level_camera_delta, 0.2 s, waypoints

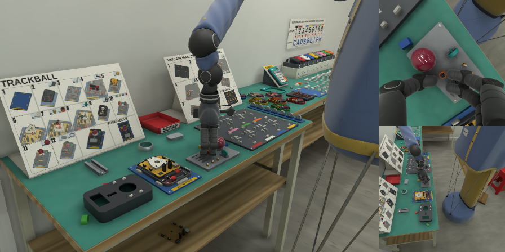R 72 473 933, 1 100 0, 1 0 -100, 17, tips 0 -20 159, 15 19 160, -15 19 160. Camera 483, 1 38 92, 100 -3 0

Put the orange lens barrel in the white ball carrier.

R500500500500500500490t500505500i500496500m500496500
